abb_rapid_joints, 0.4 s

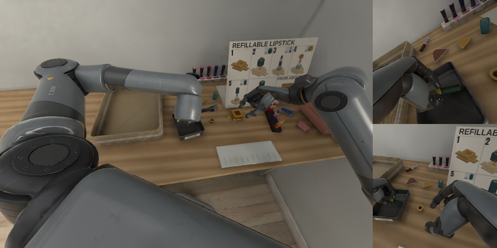R joints 33 51 -20 127 79 -78 47, 489 -64 151, -35 45 -82, 89 44 -13, 17, tips 17 23 124, 26 69 125, 6 44 75, -13 41 66. L joints 64 69 -64 131 -131 101 -63, 443 157 42, 7 -6 -100, -73 -68 -1, 4, tips 17 -30 123, 24 -57 125, 6 -45 65, -14 -42 57. Torso joints 547. Base. Head 22 54. Camera 118 27 492, 55 22 -81, 37 -93 0
T_ROB_R: MoveAbsJ [32.7,51.2,-19.7,127.1,79.5,-77.7,47.3], vmax, fine, tool0;
T_ROB_R: g_MoveTo 17.3;
T_ROB_R: Set_thumb [16.6,22.7,123.9];
T_ROB_R: Set_index [25.6,69.4,124.9];
T_ROB_R: Set_middle [5.6,43.5,74.5];
T_ROB_R: Set_ring [-13.1,40.6,66.4];
T_ROB_L: MoveAbsJ [63.5,68.5,-64.3,131.0,-130.9,100.6,-62.8], vmax, fine, tool0;
T_ROB_L: g_MoveTo 4.3;
T_ROB_L: Set_thumb [17.2,-30.4,123.3];
T_ROB_L: Set_index [24.4,-57.4,125.0];
T_ROB_L: Set_middle [5.6,-44.9,64.5];
T_ROB_L: Set_ring [-13.5,-42.5,57.4];
Set_torso [547.3];
Set_base [0.0,0.0,0.0];
Set_head [21.6,54.0];

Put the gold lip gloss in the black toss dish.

T_ROB_R: g_MoveTo 17.7;
T_ROB_R: Set_thumb [16.4,23.3,123.9];
T_ROB_R: Set_index [25.9,69.4,124.9];
T_ROB_R: Set_middle [5.6,43.7,74.0];
T_ROB_R: Set_ring [-13.3,40.6,66.5];
T_ROB_L: MoveAbsJ [62.0,67.5,-66.1,130.3,-133.7,99.4,-61.9], vmax, fine, tool0;
T_ROB_L: g_MoveTo 0.0;
T_ROB_L: Set_thumb [19.2,-35.4,122.3];
T_ROB_L: Set_index [24.4,-52.4,123.0];
T_ROB_L: Set_middle [5.6,-44.9,64.6];
T_ROB_L: Set_ring [-13.5,-42.4,57.5];
Set_head [21.7,54.0];
